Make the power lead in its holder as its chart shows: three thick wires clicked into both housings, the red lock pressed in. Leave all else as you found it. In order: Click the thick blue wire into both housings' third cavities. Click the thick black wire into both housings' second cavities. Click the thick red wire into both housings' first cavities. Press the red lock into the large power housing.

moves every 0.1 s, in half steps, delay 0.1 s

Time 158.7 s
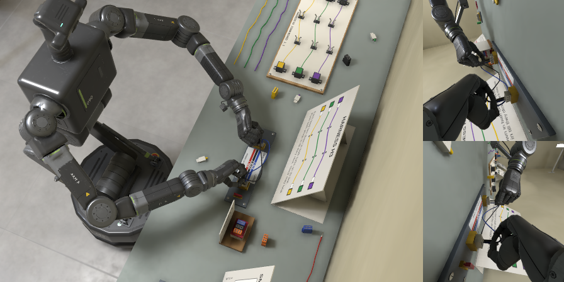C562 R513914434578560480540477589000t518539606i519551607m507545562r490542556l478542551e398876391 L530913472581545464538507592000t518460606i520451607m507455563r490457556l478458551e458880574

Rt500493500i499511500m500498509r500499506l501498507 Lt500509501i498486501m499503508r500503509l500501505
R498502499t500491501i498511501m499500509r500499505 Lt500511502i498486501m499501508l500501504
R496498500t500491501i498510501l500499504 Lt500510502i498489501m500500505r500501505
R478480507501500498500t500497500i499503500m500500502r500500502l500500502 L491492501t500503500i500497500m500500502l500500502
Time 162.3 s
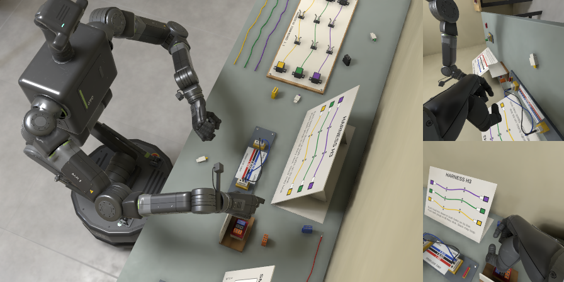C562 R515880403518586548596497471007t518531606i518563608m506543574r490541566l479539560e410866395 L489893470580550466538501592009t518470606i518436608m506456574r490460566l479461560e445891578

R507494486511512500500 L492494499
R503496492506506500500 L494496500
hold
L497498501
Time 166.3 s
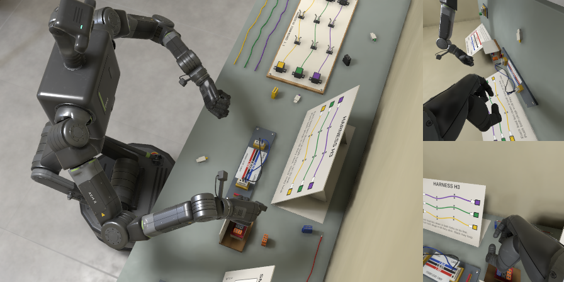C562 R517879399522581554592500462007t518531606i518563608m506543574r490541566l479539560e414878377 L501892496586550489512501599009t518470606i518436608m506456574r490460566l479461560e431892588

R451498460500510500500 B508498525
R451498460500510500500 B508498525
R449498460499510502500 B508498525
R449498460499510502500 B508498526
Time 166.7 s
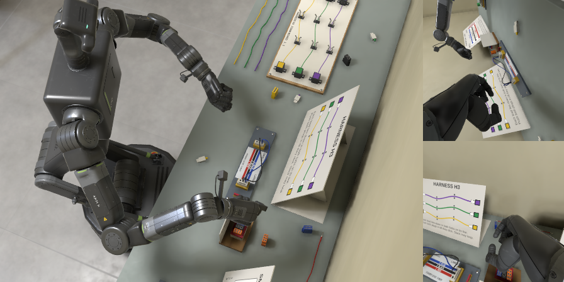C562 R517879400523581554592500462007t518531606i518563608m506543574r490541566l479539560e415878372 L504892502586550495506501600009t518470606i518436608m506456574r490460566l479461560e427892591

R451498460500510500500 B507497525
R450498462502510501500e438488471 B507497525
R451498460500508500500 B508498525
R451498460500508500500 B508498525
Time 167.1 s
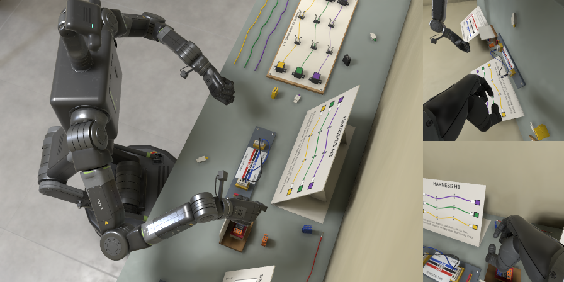C562 R517879400522581555592500462007t518531606i518563608m506543574r490541566l479539560e415877367 L506892511586550502497501600009t518470606i518436608m506456574r490460566l479461560e422891593

R453498466500510500500 B507498524
R454498464500510500500 B507498524
R454498464499508502500 B507498524
R453498466499508502500e450502490 B507498523
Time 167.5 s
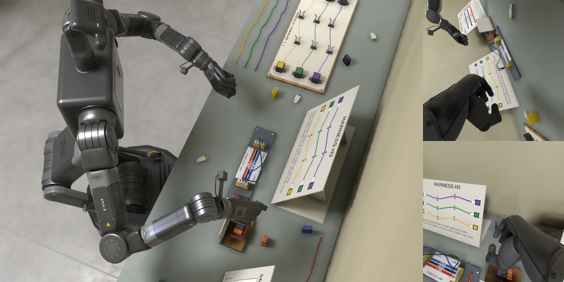C562 R517879400523581555593500462007t518531606i518563608m506543574r490541566l479539560e415875364 L507892518586550508491500600009t518470606i518436608m506456574r490460566l479461560e418891594

R457498467500508500500e451506495 B507498522
R459498468500508500500 B507498522
R461498468500508500500 B507498522
R461500468499508502500 B506498520
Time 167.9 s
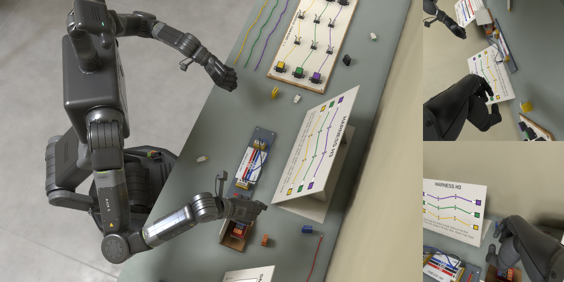C562 R517879400522581555593500463007t518531606i518563608m506543574r490541566l479539560e416877364 L507891527585550515483500599009t518470606i518436608m506456574r490460566l479461560e414892595

R462498469499508502500 B506498519
R464496472500508500500 B506498519
R467498475498508499500 B505499518
R469500476498506499500 B505499517
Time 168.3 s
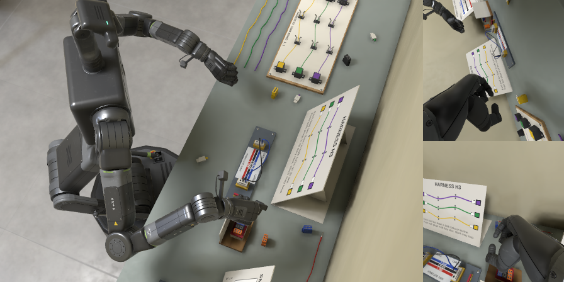C562 R517879400522581555593500463007t518531606i518563608m506543574r490541566l479539560e418881367 L508892533584550519477500597009t518470606i518436608m506456574r490460566l479461560e410892596

R468498477500506500500 B505499516
R472498479499506502500 B504498515
R476498478499506502500 B504498513
R477498481500504500500 B504499512
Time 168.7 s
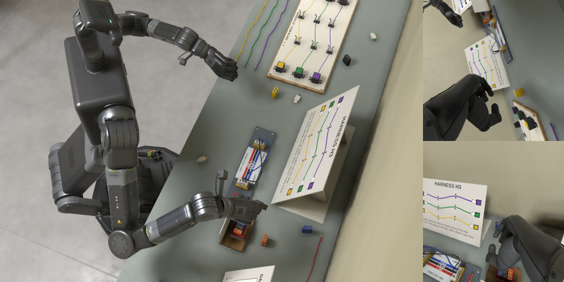C562 R517879400522581554593500463007t518531606i518563608m506543574r490541566l479539560e419884370 L507892538583550523473501596009t518470606i518436608m506456574r490460566l479461560e407892597

R478500483500504500500 B504499511
R481498487500504500500 B503499510
R483498487500504500500 B502499509
R485498490 B502500508
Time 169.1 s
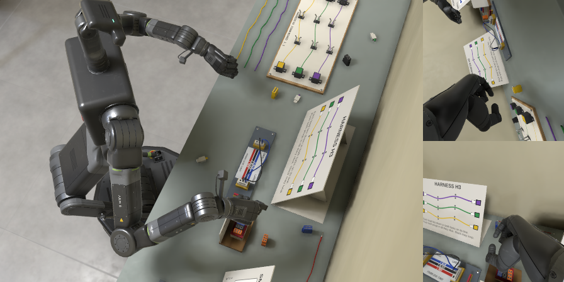C562 R517879400522581555593500463007t518531606i518563608m506543574r490541566l479539560e421886372 L507892541582550526470501595009t518470606i518436608m506456574r490460566l479461560e405892597

R488498493500502500500 B502499507
R491498495 B502499505
R495500496499502502500 B501500504
R497498497
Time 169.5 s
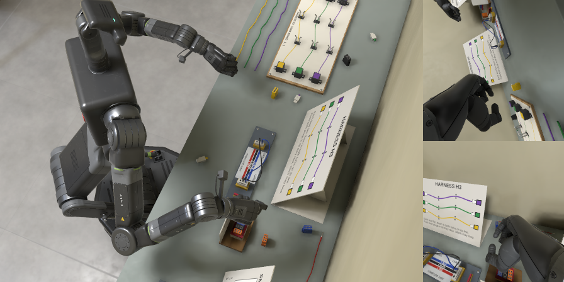C562 R517879400522581555593500463007t518531606i518563608m506543574r490541566l479539560e421887374 L507891543582550528468500595009t518470606i518436608m506456574r490460566l479461560e403892597

B500500501
hold
R499500502
hold
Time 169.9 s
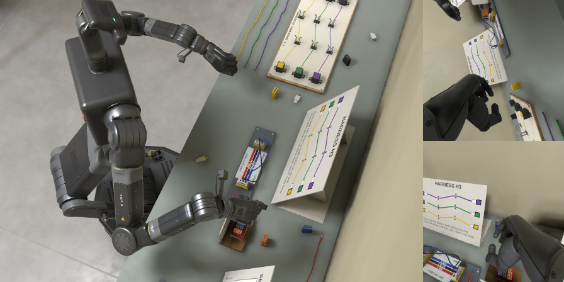C562 R517879400521581555593500463007t518531606i518563608m506543574r490541566l479539560e422887374 L507891544582550528467500595009t518470606i518436608m506456574r490460566l479461560e403892597

L501500503
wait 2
R525510494497500501500
R553524483495500502500
R575534475492500504500
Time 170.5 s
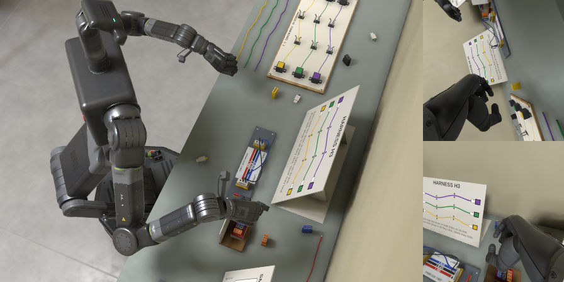C562 R519880400521581554593501463007t518531606i518563608m506543574r490541566l479539560e422887373 L507891544582550528468500595009t518470606i518436608m506456574r490460566l479461560e403892597

R585540472490502503500
R590540471489502502500
R590540469489502502500
R590540469489502502500
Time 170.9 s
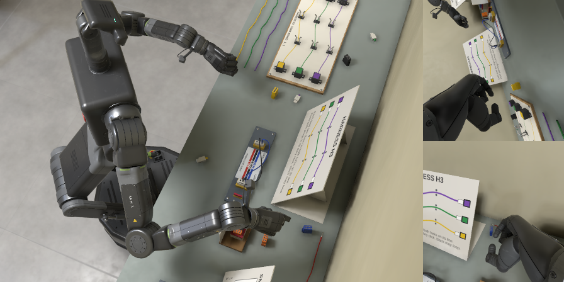C562 R538890393519586548593501463007t518531606i518563608m506543574r490541566l479539560e433882370 L507892544582550528467500595009t518470606i518436608m506456574r490460566l479461560e403892597

R592542470489502502500
R590544471490502503500
R585544472491502501500
R570544477493502502500
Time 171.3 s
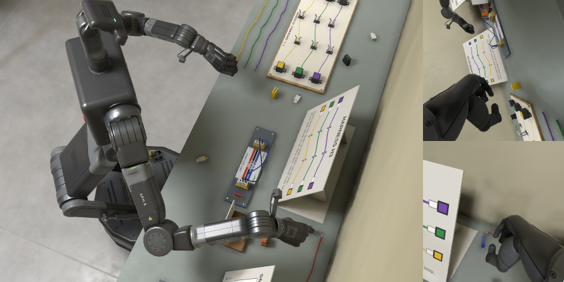C562 R556899386516589542593501462007t518531606i518563608m506543574r490541566l479539560e447875369 L507892544582550528467500595009t518470606i518436608m506456574r490460566l479461560e403892597

R556546482494502500500
R543550488
R535554492498500499500
R531554492
